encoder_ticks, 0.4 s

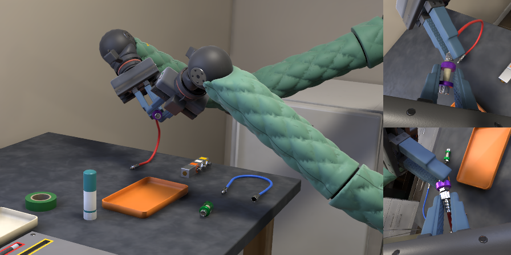R joints 62 14 -40 72 -81 95 -21, 894 45 1009, -31 75 -59, 84 -8 -54, 12. L joints 50 28 -32 98 -107 74 -67, 896 87 1015, 35 -72 -60, -82 9 -57, 20. Torso joints 628. Camera 1172 1429 1352, -25 -93 -26, -97 25 4
2751,2212,1591,2866,1127,3131,1807,12,2616,2370,1685,3159,836,2896,1280,20,628

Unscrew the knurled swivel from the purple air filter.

2714,2287,1551,3081,857,2919,1617,0,2617,2370,1682,3160,829,2895,1284,0,629
